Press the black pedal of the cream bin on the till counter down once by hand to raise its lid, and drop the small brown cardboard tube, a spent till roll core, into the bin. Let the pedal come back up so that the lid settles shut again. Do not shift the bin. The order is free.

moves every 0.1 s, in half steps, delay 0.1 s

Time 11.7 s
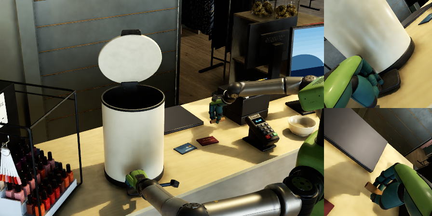C526 R570755749500600500447500585013t515532625i521560626m504559625r487557621l473555610e665692704 L481764613484588545530548417000t521456580i517453624m506456574r490459567l478462559e523707496

R483402471504492505500e509460489
R477408458503490507500 Li500499500
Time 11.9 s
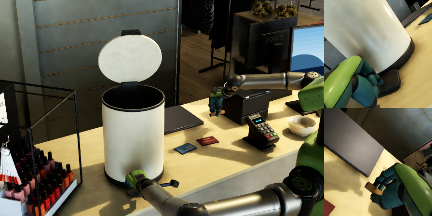C526 R569744746499600502445498584013t515532625i521560626m504559625r487557621l473555610e666688703 L481764613484588545530548417000t521456580i517453624m506456574r490459567l478462559e523707497

R470416449506488506500
R464424440506486506500
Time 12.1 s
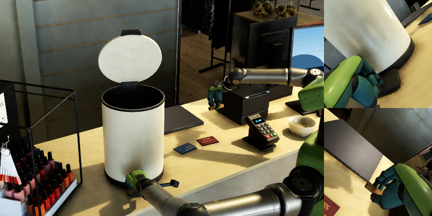C526 R565732740495600504441494581013t515532625i521560626m504559625r487557621l473555610e667682702 L481764613484588545530548417000t521456580i517453624m506456574r490459567l478462559e523707497

R461432434505486508500e493468489
R457436429506486509500e490466486
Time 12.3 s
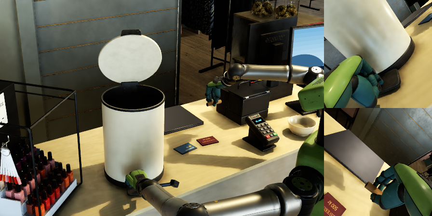C526 R561724733492600506437491577013t515532625i521560626m504559625r487557621l473555610e666679700 L481764613484588545530548417000t521456580i517453624m506456574r490459567l478462559e523707497

R456440426506486509500e485470486
R456442423505486508500e481472486 Li499498501
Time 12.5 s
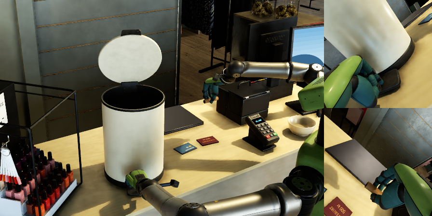C526 R556717725489599508433487573013t515532625i521560626m504559625r487557621l473555610e665676699 L481764613484588545530548417000t521456580i517453624m506456574r490459567l478462559e523707497

R454442422505486508500e477472484
R455442425505486508500e476472483
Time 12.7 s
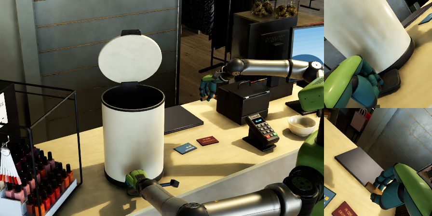C526 R553712718486599509431484570013t515532625i521560626m504559625r487557621l473555610e664674698 L481764613484588545530548417000t521456580i517453624m506456574r490459567l478462559e523707497

R455442425505486508500e474470481 Li499497501
R455444425506486509500e471470478
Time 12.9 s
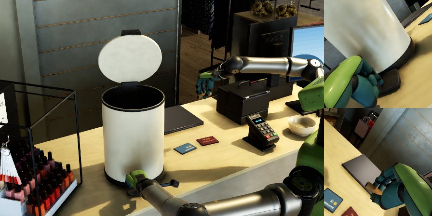C526 R546704708482598510427480565013t515532625i521560626m504559625r487557621l473555610e659669695 L481764612484588545530548417000t521456580i517452625m506456574r490459567l478462559e523707496

R454440422506486509500t500519494r501498499e470470477
R456444426505486508500e468472476
